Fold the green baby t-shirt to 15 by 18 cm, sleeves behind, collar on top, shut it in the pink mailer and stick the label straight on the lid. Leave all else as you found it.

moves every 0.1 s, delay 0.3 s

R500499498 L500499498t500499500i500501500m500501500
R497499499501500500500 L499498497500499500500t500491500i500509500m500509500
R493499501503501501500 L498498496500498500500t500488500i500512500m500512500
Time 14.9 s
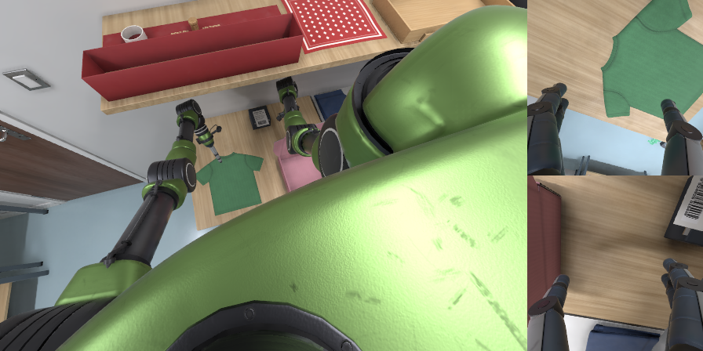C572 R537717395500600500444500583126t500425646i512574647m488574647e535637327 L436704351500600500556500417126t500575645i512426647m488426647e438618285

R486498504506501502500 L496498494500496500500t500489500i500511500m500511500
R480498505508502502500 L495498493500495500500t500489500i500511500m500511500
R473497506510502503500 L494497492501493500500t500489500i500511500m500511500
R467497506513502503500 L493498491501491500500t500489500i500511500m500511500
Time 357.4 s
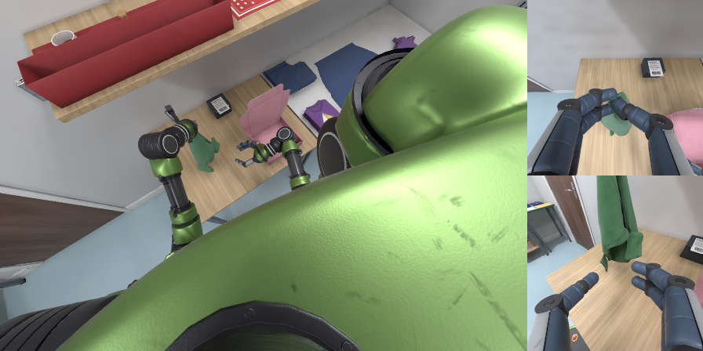C572 R471689336411542516518500598045t500468645i512531647m488530646e541651261 L422647344460571558585507552000t500502640i512494644m488494644e444651230

hold
hold
hold
hold
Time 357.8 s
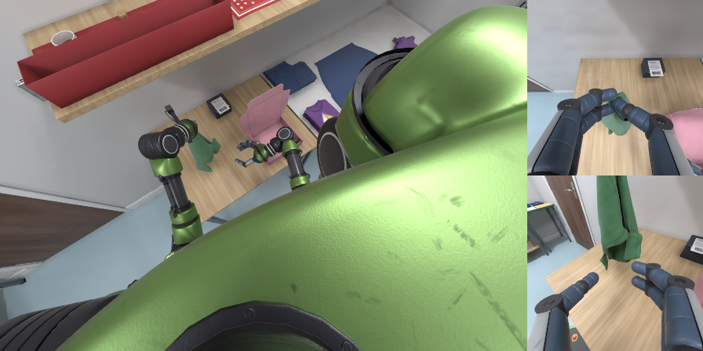C572 R471689336411542516518500598045t500468645i512531647m488530646e541651261 L422647344460571558585507552000t500502640i512494644m488494644e444651230

hold
hold
hold
hold
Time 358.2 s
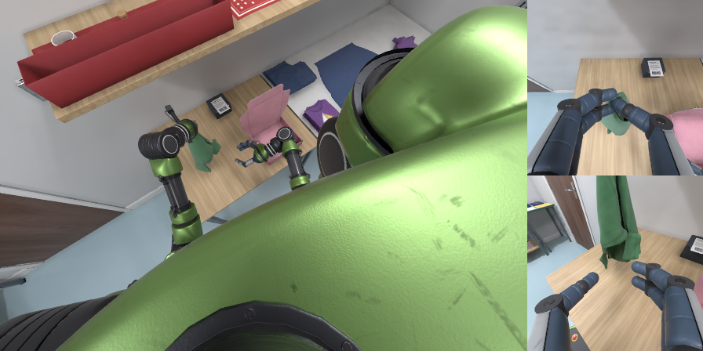C572 R471689336411542516518500598045t500468645i512531647m488530646e541651261 L422647344460571558585507552000t500502640i512494644m488494644e444651230

hold
R500499498 L500499499500502500500
R499498498 L500499499500504500500
R498497498500500501500 L500499498500507500500
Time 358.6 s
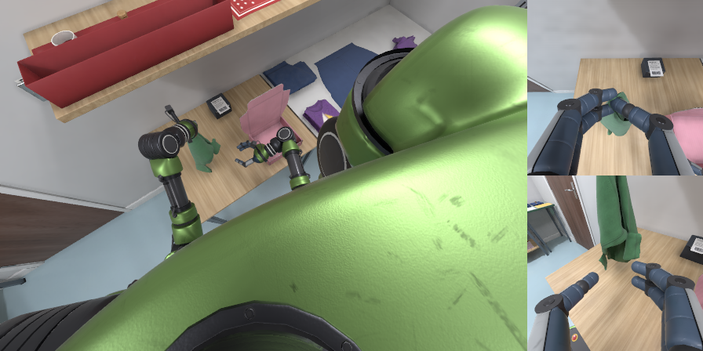C572 R471689336411542516518500598045t500468645i512531647m488530646e541651261 L422647344460571558585507552000t500502640i512494644m488494644e444651230

R497496498 L500499498500509500500
R496496497 L499499498500512500500
R495496497501500501500 L499499498500514500500
R495495497 L499499498501515500500
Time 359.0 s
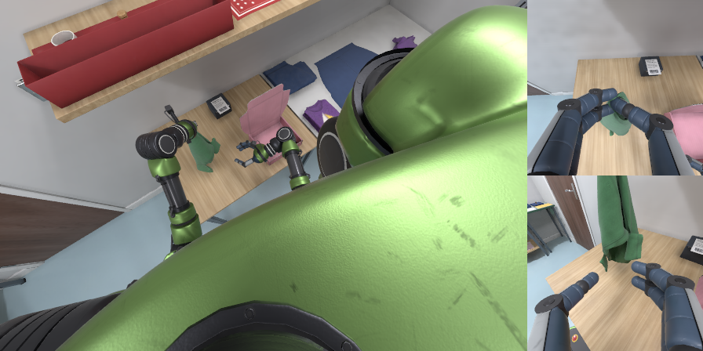C572 R470689336411542516518501598045t500468645i512531647m488530646e541651261 L422647344463571560588507547000t500502640i512494644m488494644e443650230

R495495497 L499499498501515500500
R495495497500500501500 L499499499500515500500
R495495497 L499499499500516500500
R495494497500500501500 L499499499500516499500
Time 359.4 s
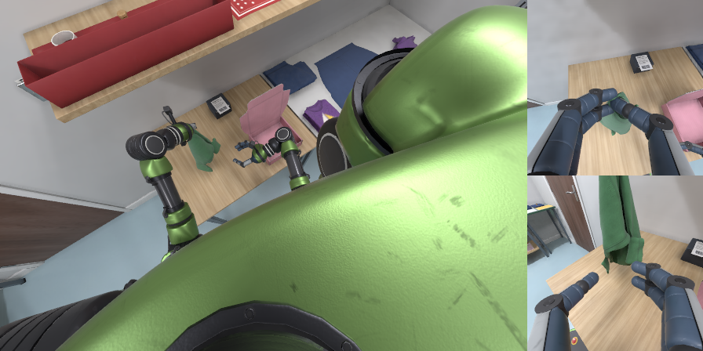C572 R469687335410541516518500598045t500468645i512531647m488530646e542651260 L422647344473570566595507531000t500502640i512494644m488494644e442650231

R495494497500500501500 L499500498500516500500
R495495497 L499499499500516500500
R496495497500500501500 L499499499499516500500
R496495497501500501500 L499499499499515500500
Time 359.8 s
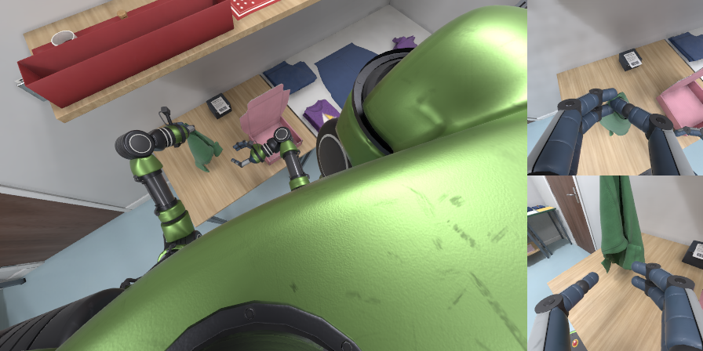C572 R467686334410540516518500598045t500468645i512531647m488530646e542651260 L422647344487570570599506512000t500502640i512494644m488494644e439650233

R495495497501500502500 L499499499500515500500
R495495497 L500500498500515500500i500513494
R495495497 L499499499500516500500
R496495498500500501500 L500499499500514500500
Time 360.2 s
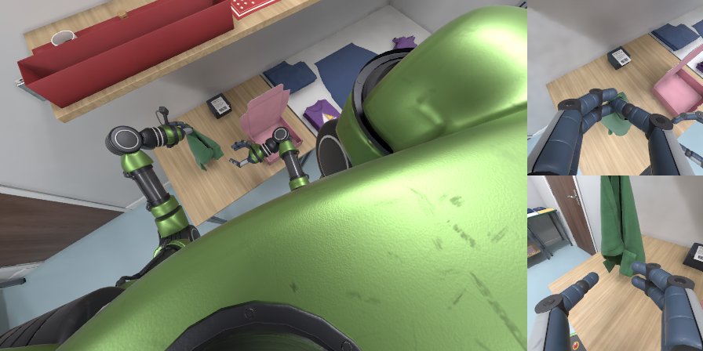C572 R465684334409539517518500598045t500468645i512531647m488530646e543651260 L422647344500571571600506493000t500502640i512494644m488494644e436648237

R496496498 L499499499500512500500t500487493m500513494
R497497498 L500499499500509500500
R498497498 L500499499500507500500
hold
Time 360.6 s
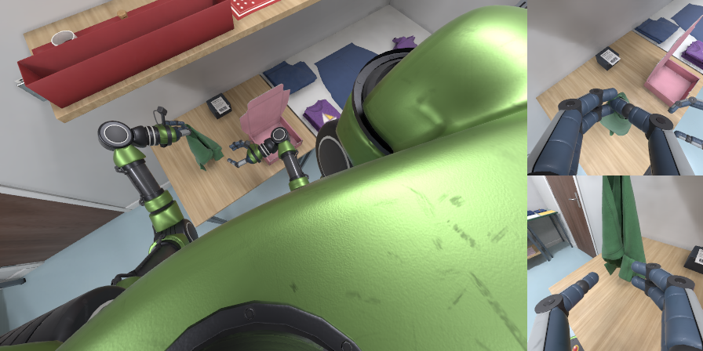C572 R463683333409538517518500598045t500468645i512531647m488530646e543651259 L422647344513570570597507475000t500502640i512495644m488494644e433646241

hold
hold
hold
hold
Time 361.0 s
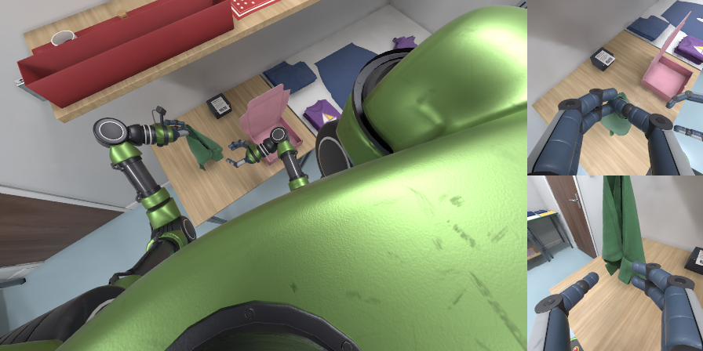C572 R463682333409538517518500598045t500468645i512531647m488530646e544651259 L422647344518570568595506468000t500502640i512494644m488494644e431645244

hold
hold
hold
hold
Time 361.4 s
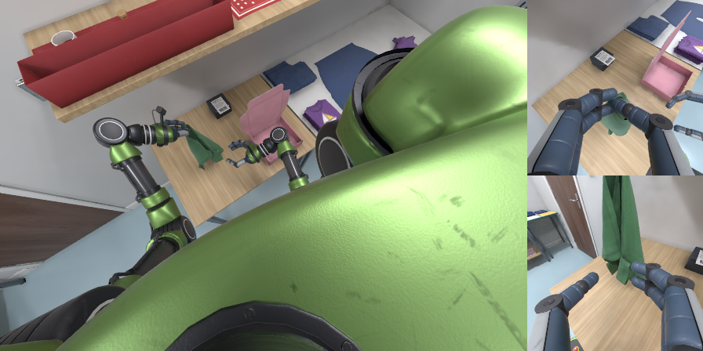C572 R462682333409538517518500598045t500468645i512531647m488530646e544651259 L422647344519571568594506468000t500502640i512494644m488494644e431645244

R500504499
R500508500
R499514501
R497518502500500499500
R495524503
R493527504500500498500
R492528505500500498500
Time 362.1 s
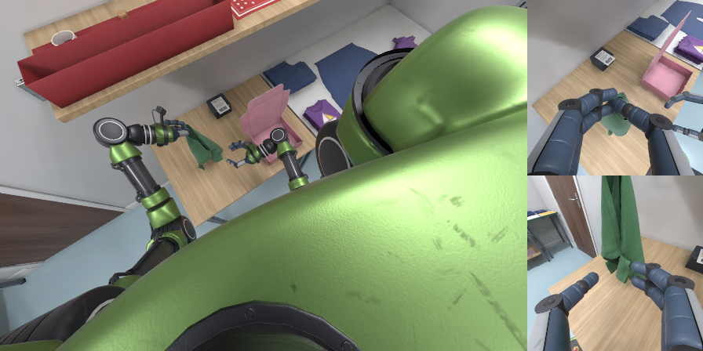C572 R462684333409537517518500598045t500468645i512531647m488530646e543651260 L422647344518571568594506468000t500502640i512494644m488494644e431645244

R490527506500500498500
R488526506
R485524506500500499500
R484521505
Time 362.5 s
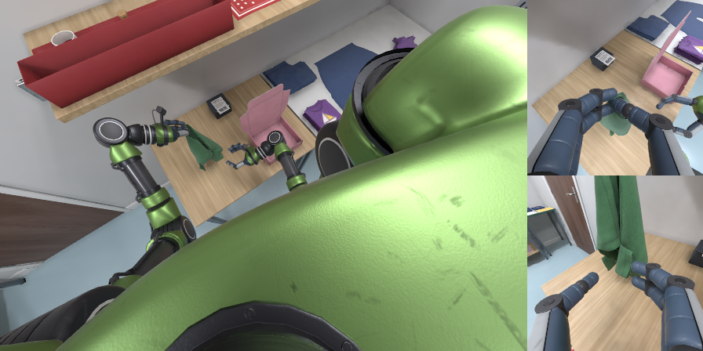C572 R460693334409539516518500598045t500468645i512531647m488530646e543652264 L422647344518571568594506468000t500502640i512494644m488494644e431645244

R484517503
R487512501
R489508501
hold
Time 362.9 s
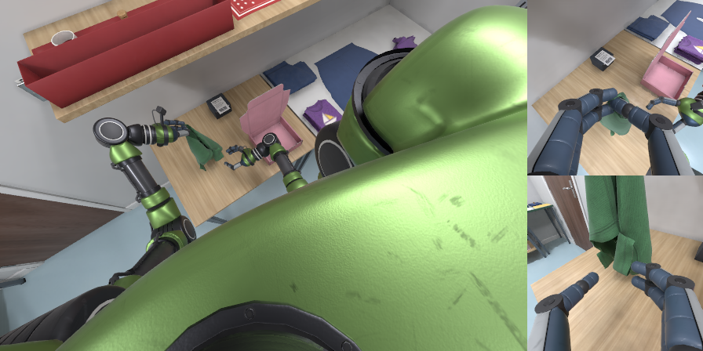C572 R456702337410540516518500598045t500468645i512531647m488530646e540652270 L422647344518571568594506468000t500502640i512494644m488494644e431645244

hold
R500499499
hold
hold
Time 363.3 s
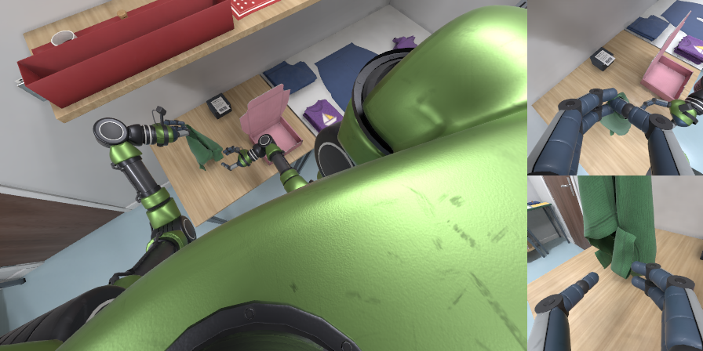C572 R451707338410540516518500598045t500468645i512531647m488530646e539652274 L422647344518571568594506468000t500501640i512494644m488494644e431645244

hold
hold
hold
hold
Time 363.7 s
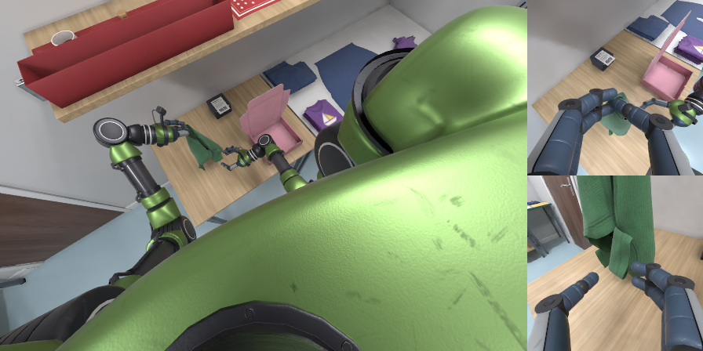C572 R450707338410540516518500598045t500468645i512531647m488530646e539652274 L422647344519571568594506468000t500501640i512494644m488494644e431645244

R497501500
R494502501
R489504502
R486506503
R484507503
R484507503
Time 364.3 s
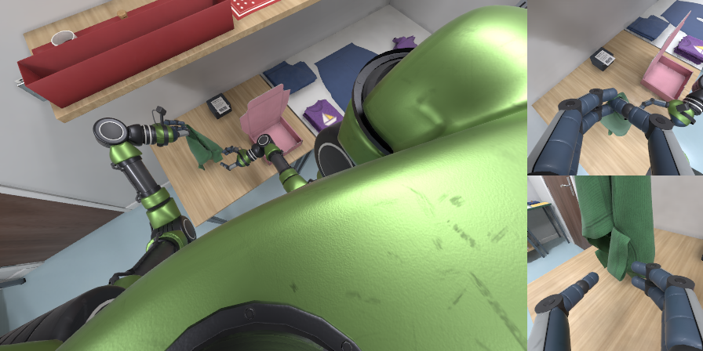C572 R449707338410540516518500598045t500468645i512531647m488530646e539652275 L422647344518571568594506468000t500501640i512494644m488494644e431645244

R486506503
R489504502
hold
hold
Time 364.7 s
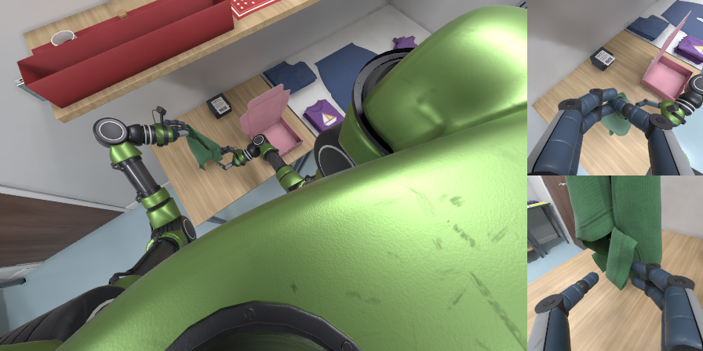C572 R444710339410540516518500598045t500468645i512531647m488530646e536652279 L422647344518571568594506468000t500501640i512494644m488494644e431645244

hold
hold
Rt500504500i500496500m500496500
Ri500495500m500495500
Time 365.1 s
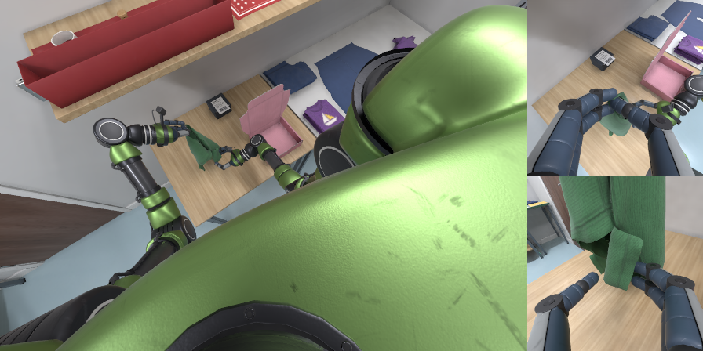C572 R441711340410540516518500598045t500468645i512531647m488530646e535652281 L422647344518571568594506468000t500501640i512494644m488494644e431645244

Rt500505500i500495500
Rt500505500i500495500m500495500
Rt500504500i500495500m500495500
Rt500504500i500495500m500495500
Rt500504500i500495500m500495500
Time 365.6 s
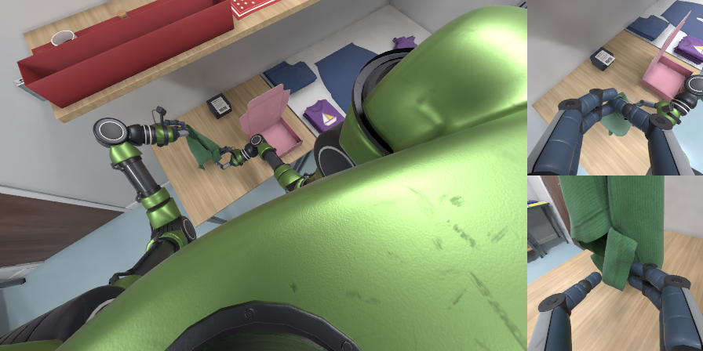C572 R441711340410540516518500598036t500473645i512526647m488526646e535652281 L422647344519571568594506468000t500501640i512494644m488494644e431645244

Rt500504500i500495500m500495500
Rt500504500i500495500m500495500
Rt500504500i500495500m500495500
Rt500504500i500495500m500495500
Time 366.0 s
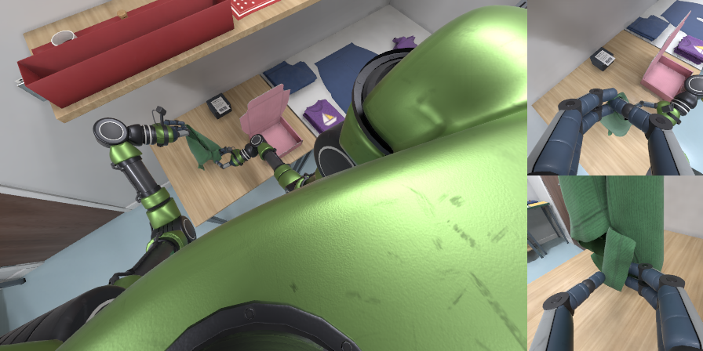C572 R441711340410540516518500598025t500478645i512520647m488520646e535652281 L422647344519571568594506468000t500501640i512494644m488494644e431645244

Rt500504500i500495500m500495500
Rt500504500i500495500m500495500
Rt500504500i500495500m500495500
Rt500504500i500495500m500495500
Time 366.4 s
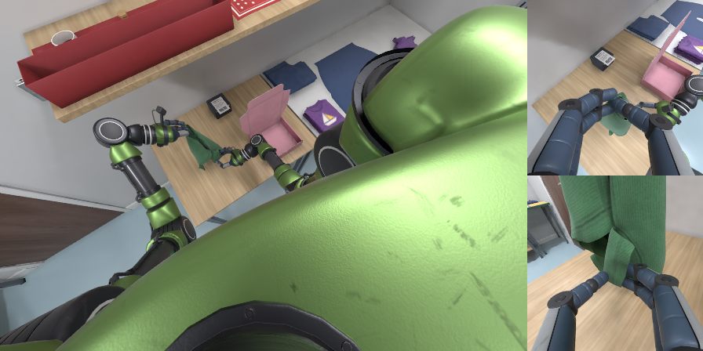C572 R441711340410540516518500598014t500483645i512514647m488514647e535652281 L422647344519571568594506468000t500501640i512494644m488494644e431645244

Rt500504500i500495500m500495500
Rt500504500i500494500m500495500
Rt500504500i500494500m500495500
Rt500505500i500494500m500495500
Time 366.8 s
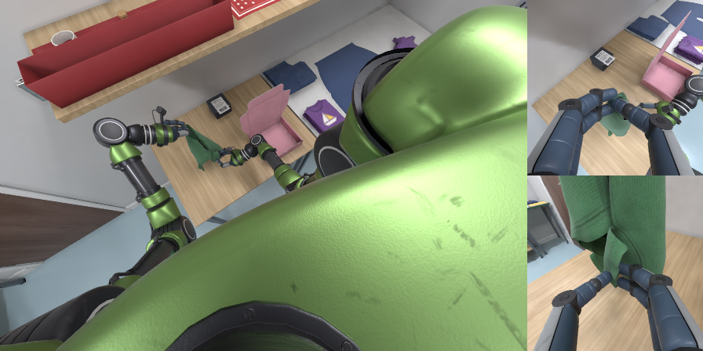C572 R441711340410540516518500598004t500488645i512509647m488508647e535652281 L422647344519571568594506468000t500501640i512494644m488494644e431645244

Rt500505500i500495499m500495500
Rt500506500
Rt500507497i500492497m500494497
Rt500517491i500485493m500486493
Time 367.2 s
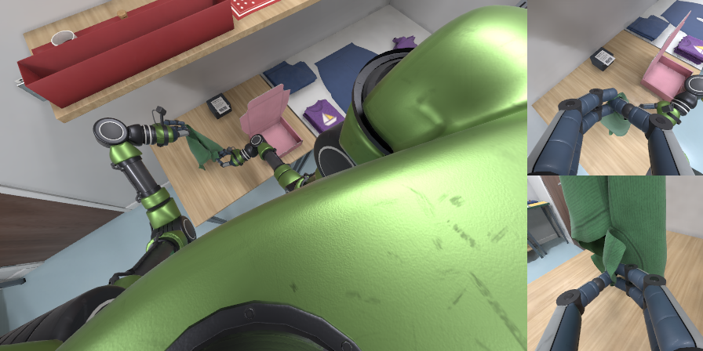C572 R441711340410540516518500598000t500490646i512505648m488504647e535652281 L422647344519571568594506468000t500501640i512494644m488494644e431645244

Rt500525485i500478488m500479489
Rt500527484i500476487m500478488
hold
hold
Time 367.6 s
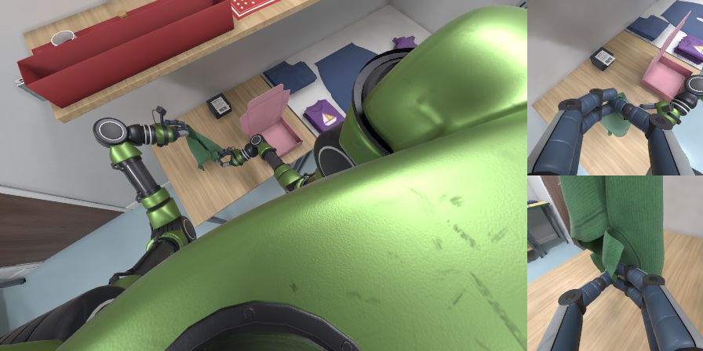C572 R441711340410540516518500598000t500492646i512504648m488501647e535652281 L422647344519571568594506468000t500501640i512494644m488494644e431645244

hold
hold
hold
hold
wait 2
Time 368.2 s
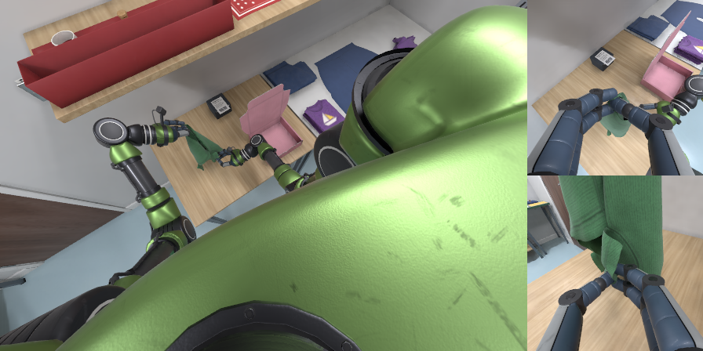C572 R441711340410540516518500598000t500493646i512503648m488501647e535652281 L422647344519571568594506468000t500501640i512494644m488494644e431645244

hold
hold
hold
hold
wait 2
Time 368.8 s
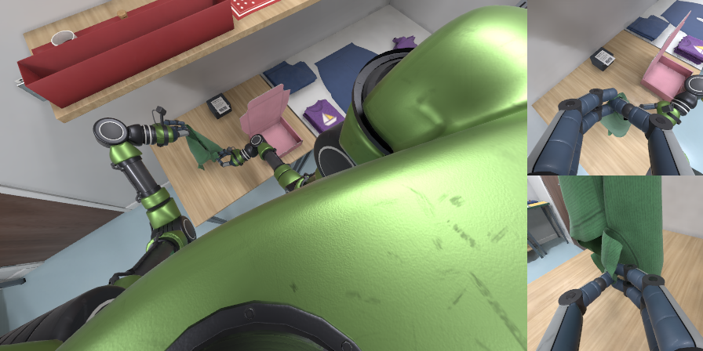C572 R441711340410540516518500598000t500493646i512503648m488501647e535652281 L422647344519571568594506468000t500501640i512494644m488494644e431645244

hold
R503497501501500499500 L500500498501500501500
R507494502503500499500 L499500496502500502500
R513489504505500498500 L498500494503500504500
R517485506507501497500 L498499492503501506500
R521481509510501496500 L497499490504501507500
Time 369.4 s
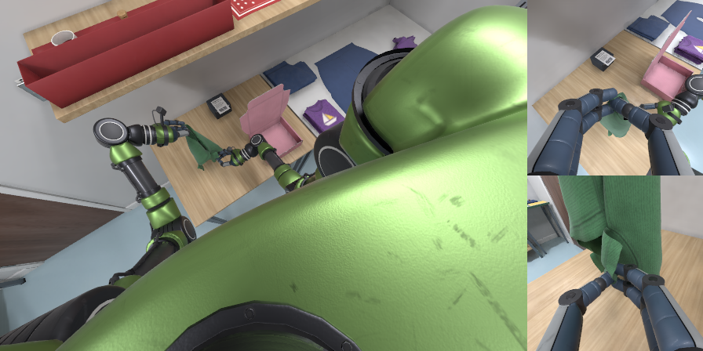C572 R442710341410541517518499598000t500493646i512503648m488501647e535652281 L422647344518570569594507468000t500501640i512494644m488494644e431645243

R524478510512501495500 L496499488505501508500
R525476509512501494500 L494500487506500509500
R523475509512501494500 L494499487507500509500
R521474508513501494500 L494500486506500509500
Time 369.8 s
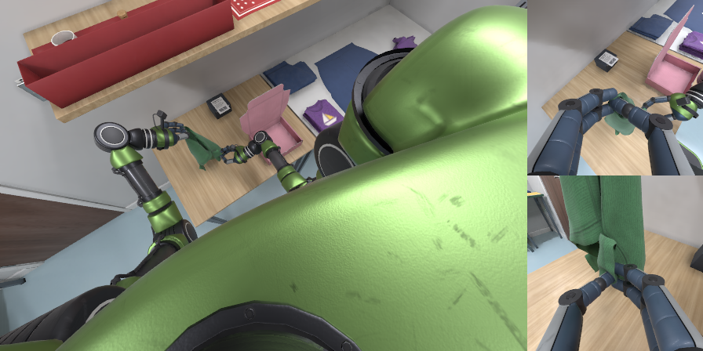C572 R448705343412542521518489598000t500493646i512503648m488501647e538652277 L420647342514568572593515467000t500502640i512494644m488494644e432646241

R519474506513501495500 L494500486506500510500
R516473504513501495500 L494500486506501510500
R513473502512501495500 L494500486506501509500
R510472500513501494500 L494499485506501509500
